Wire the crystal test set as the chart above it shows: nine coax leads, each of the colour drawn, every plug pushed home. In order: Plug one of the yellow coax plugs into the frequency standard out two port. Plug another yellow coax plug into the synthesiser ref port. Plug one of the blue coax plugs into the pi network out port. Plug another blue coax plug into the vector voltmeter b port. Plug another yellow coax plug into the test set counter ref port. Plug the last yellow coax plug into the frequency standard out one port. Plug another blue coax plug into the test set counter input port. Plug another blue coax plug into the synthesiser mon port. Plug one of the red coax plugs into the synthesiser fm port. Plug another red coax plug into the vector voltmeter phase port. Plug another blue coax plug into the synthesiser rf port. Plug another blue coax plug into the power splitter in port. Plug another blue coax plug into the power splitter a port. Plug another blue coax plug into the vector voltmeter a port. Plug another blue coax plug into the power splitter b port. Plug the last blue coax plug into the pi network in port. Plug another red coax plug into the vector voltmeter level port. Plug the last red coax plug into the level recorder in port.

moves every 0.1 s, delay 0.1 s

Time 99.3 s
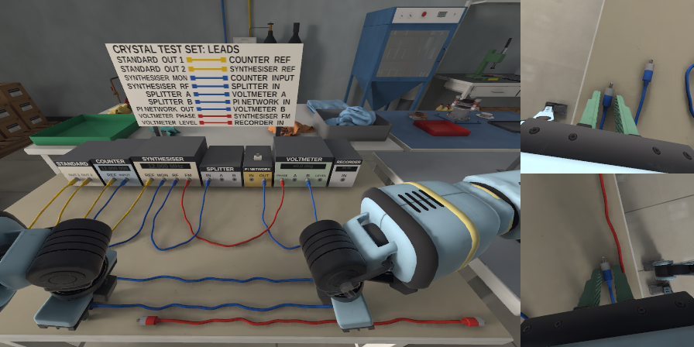C536 R548607283542591499498500400020e598535288 L411607286458591499497500600020e365543258 E500537

hold
R500502501 L500500501
R500493501500498501500 L500491501500502500500
R499480501500497501500 L500478501500504500500
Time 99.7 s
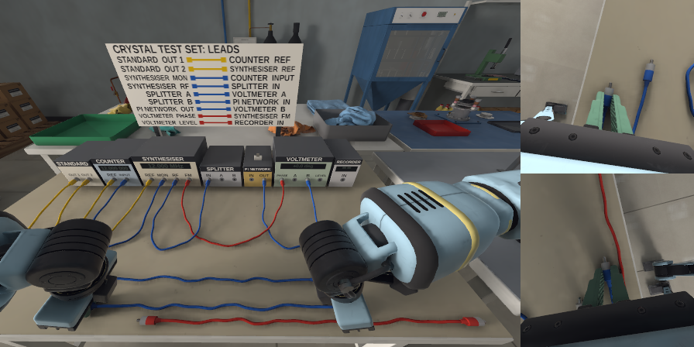C536 R548607283542591499498500400013e598535288 L412607286458591499498500600013e365543258 E500537

R499462500500495500500e502473495 L501463500500505500500e498482497
R498451501500492499500e500459492 L503453501500507500500e499478498
R497448508500490499500e499454488 L507450507500510500500e504473503
R496452516500488500500e500464488 L512453516499513501500e509470508
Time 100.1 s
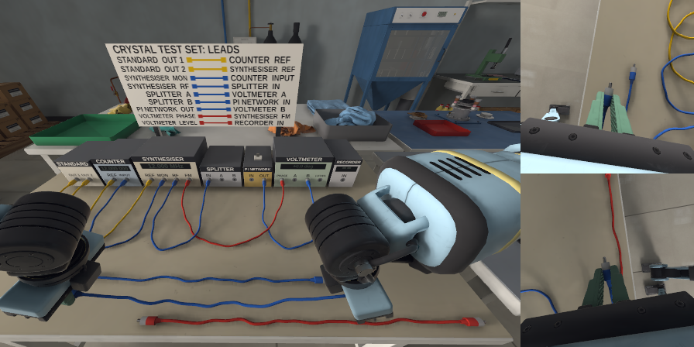C536 R547590284542591503508500400013e599524285 L413590287458591503507500600013e364537256 E500537

R496460527500485500500e501479491 L518461527499516501500e516472517
R496469537500483500500e500488495 L524470536500517500500e522472521
R495478542500482500500 L527478542500518500500e524475523
R494483544501482500500 L528483544501518500500e525484524
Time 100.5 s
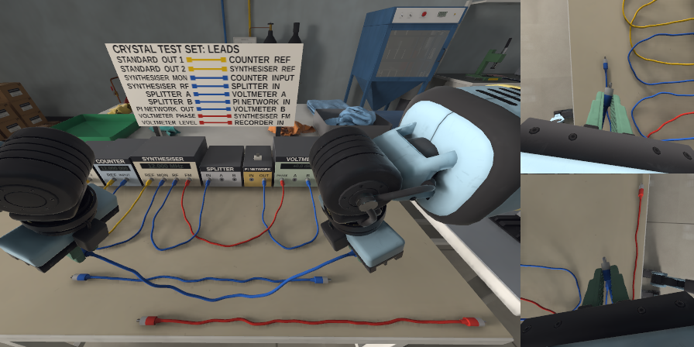C536 R545574297540591512530500405013e599513281 L421574299460591513531501595013e371524262 E500537

R494485545501482500500 L529486544501518500500e525488523
R494487545501482500500 L530488545500519500500
R495488545501482500500 L530488545500519500500
R495488546501482500500 L529488545501518499500
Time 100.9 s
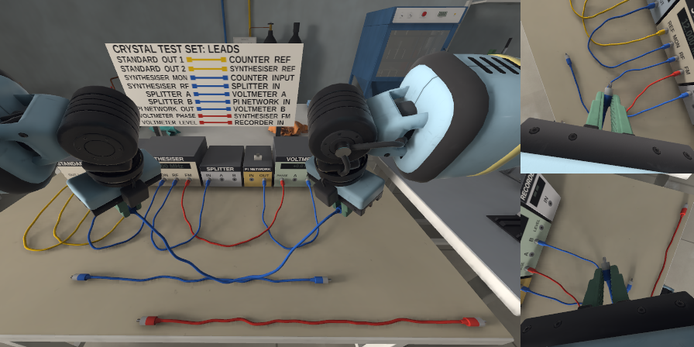C536 R543568316535591523555500416013e597512282 L434567318464591523556501583013e383518273 E500537

R494488546500482500500 L529488545501518499500
R494488545500482499500 L529489545501518500500e527496517
R494488545501482500500 L529489545501518500500e528496516
R495489543501483500500 L528488543501518500500e527497514
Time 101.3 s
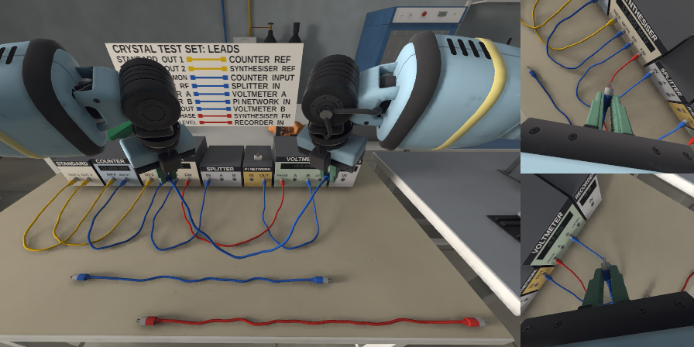C536 R541562336528591531575499434013e594513284 L447562338472591532576501565013e395516281 E500537

R496491535501486500500 L522491535500514500500
R496494525501490500500 L515494525500510500500
R497496513501494500500 L508497513501506499500
R499499504500498500500
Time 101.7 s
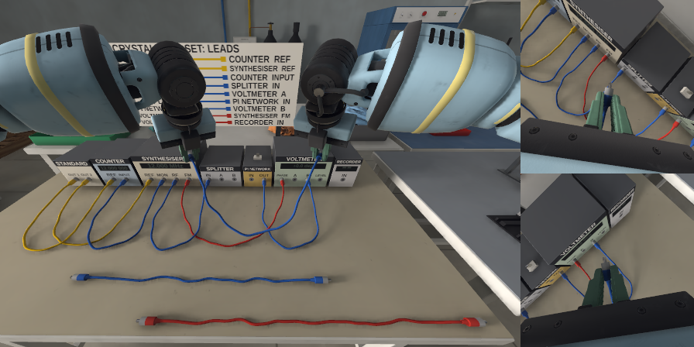C536 R540558350522591536586500449013e590514285 L456558351479591536587501549013e405515286 E500537

L500500500
hold
hold
hold
R498501503500497501500 L501501503500503500500
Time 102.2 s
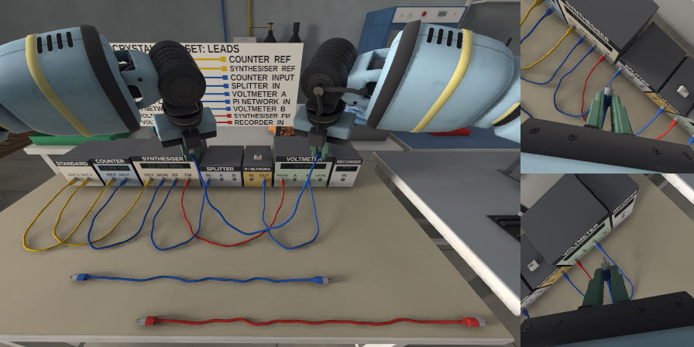C536 R540558350521591536586500449013e590514286 L456558351480591537588500548013e405516286 E500537

R497503507501493502500 L503503507501507499500
R496505512502488503500 L505505512501511497500
R495508515502485504500 L506508516501515496500
R494515516502484504500 L506515517501517495500
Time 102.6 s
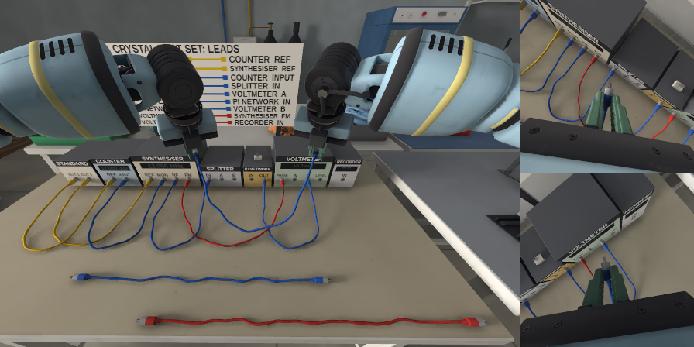C536 R538560354513591540592504461013e591516286 L458560355487591540593497537013e405517287 E500537

R493524517501483504500e506516503 L506523517502517495500
R493535516501484505500e508522503 L506535516501516495500
R494544514501485505500e507526504 L507543515501515496500
R493550512501487503500 L508548512501512497500
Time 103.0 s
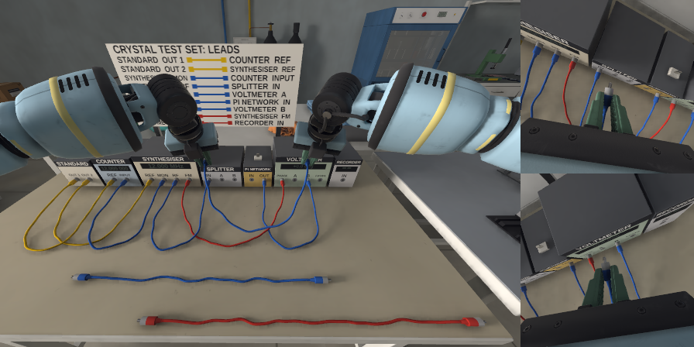C536 R535573361497590543598511485013e594524287 L461572363504590543599490512013e402526288 E500537

R492547509501490503500 L508546509500510497500e502524505
R491541505500493502500 L508540505500507498500e502519503
R493532504 L507532503500504499500e505516504
R494526502500499500500 L506526502e505514503
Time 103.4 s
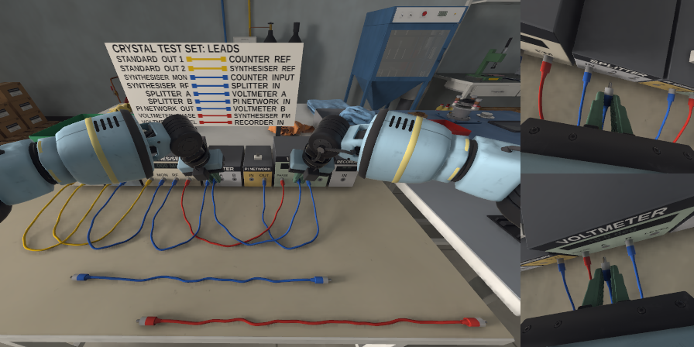C536 R532591365488590542599514498013e595535289 L464591366513590542599487499013e402536290 E500537

R496521501 L505521502500500499500e504510502
R498513501 L502513500
L501503500
hold
